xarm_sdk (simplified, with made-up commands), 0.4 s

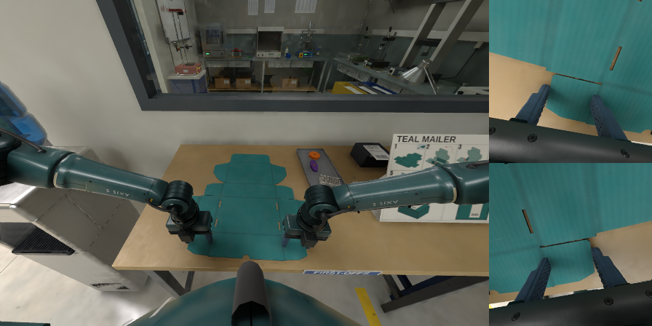R 344 -150 15, 0 6 -100, -1 -100 -6, 61. L 350 154 14, 0 -5 -100, 0 -100 5, 61. Base. Head 2 40. Camera 114 3 526, 77 2 -64, 3 -100 0
right.set_servo_cartesian([344.4, -149.9, 14.8, -176.5, 0.1, -0.8])
right.set_gripper_position(474)
left.set_servo_cartesian([349.6, 154.1, 13.9, 177.3, -0.1, 0.1])
left.set_gripper_position(474)
base.move(0.0, 0.0, 0.0)
head.move(1.6, 40.0)

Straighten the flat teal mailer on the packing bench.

right.set_servo_cartesian([371.2, -159.9, 39.7, -175.7, 0.1, -1.7])
right.set_gripper_position(461)
left.set_servo_cartesian([382.2, 165.9, 39.1, 176.0, -0.1, -0.9])
left.set_gripper_position(461)
head.move(1.6, 39.9)
